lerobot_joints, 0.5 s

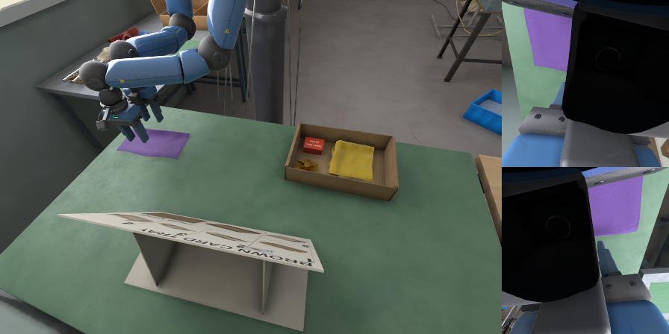R joints -30 7 97 0 -102 -6, 430 -12 76, 3 2 -100, 59 -81 0, 44. L joints -20 19 81 2 -101 -124, 516 52 76, -3 -2 -100, -59 81 0, 44. Torso joints 751. Base. Camera 564 770 578, -36 -53 -76, -76 64 -9
{"right_j1.pos": -30.1, "right_j2.pos": 6.9, "right_j3.pos": 97.0, "right_j4.pos": 0.1, "right_j5.pos": -101.8, "right_j6.pos": -6.0, "right_grip.pos": 47, "left_j1.pos": -19.8, "left_j2.pos": 18.6, "left_j3.pos": 81.0, "left_j4.pos": 1.6, "left_j5.pos": -100.8, "left_j6.pos": -124.0, "left_grip.pos": 47, "t1.pos": 750.7, "forward.pos": 0.0, "left.pos": 0.0, "turn_left.pos": 0.0}

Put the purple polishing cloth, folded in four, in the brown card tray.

{"right_j1.pos": -30.2, "right_j2.pos": 7.5, "right_j3.pos": 85.4, "right_j4.pos": 0.1, "right_j5.pos": -91.0, "right_j6.pos": -6.4, "right_grip.pos": 47, "left_j1.pos": -20.4, "left_j2.pos": 18.4, "left_j3.pos": 70.6, "left_j4.pos": 1.3, "left_j5.pos": -90.1, "left_j6.pos": -122.9, "left_grip.pos": 47, "t1.pos": 750.8, "forward.pos": 0.0, "left.pos": -0.2, "turn_left.pos": 0.0}
